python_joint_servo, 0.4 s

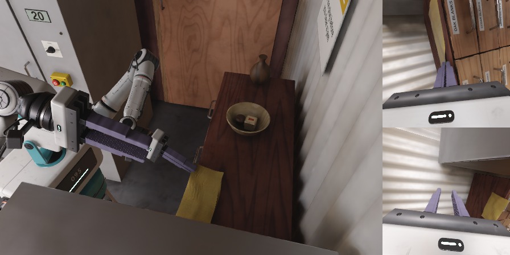R joints 158 14 -96 55 -82 77 -53, 515 -73 400, 94 16 -31, -31 -5 -95, 36. L joints 146 48 -117 139 -124 72 7, 502 168 12, 93 -3 -37, -37 1 -93, 3. Torso joints 354. Camera 752 -355 836, -29 62 -73, 91 40 -2
right.servo_j([2.766, 0.242, -1.674, 0.969, -1.428, 1.341, -0.918])
right.gripper.move(0.036)
left.servo_j([2.547, 0.839, -2.048, 2.419, -2.172, 1.256, 0.126])
left.gripper.move(0.003)
torso.move(0.354)

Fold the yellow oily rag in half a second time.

right.servo_j([2.767, 0.241, -1.671, 0.947, -1.436, 1.331, -0.938])
left.servo_j([2.547, 0.839, -2.049, 2.418, -2.168, 1.255, 0.123])
left.gripper.move(0.000)
